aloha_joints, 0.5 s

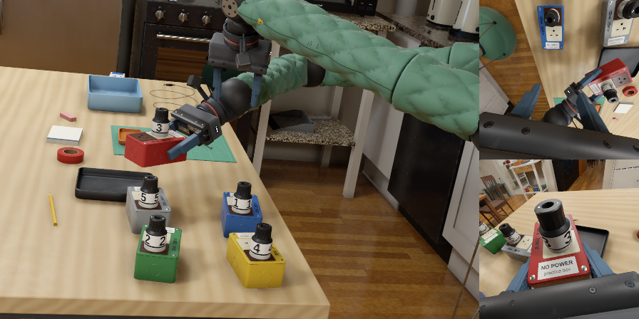R joints 75 43 -79 97 -144 38 49, 989 -135 904, 82 38 -44, 42 -91 -1, 70. L joints 96 23 -82 76 111 -91 -60, 882 -22 1056, -15 -31 -94, 90 -44 0, 62. Torso joints 553. Camera 1356 1364 1442, -32 -89 -33, -95 29 14
[1.681, 0.398, -1.439, 1.325, 1.930, -1.584, -1.052, 0.56, 1.306, 0.755, -1.384, 1.695, -2.514, 0.668, 0.861, 0.64, 0.553]

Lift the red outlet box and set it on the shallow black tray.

[1.681, 0.398, -1.439, 1.326, 1.929, -1.584, -1.051, 0.56, 1.274, 0.612, -1.357, 1.531, -2.779, 0.901, 1.140, 0.54, 0.553]
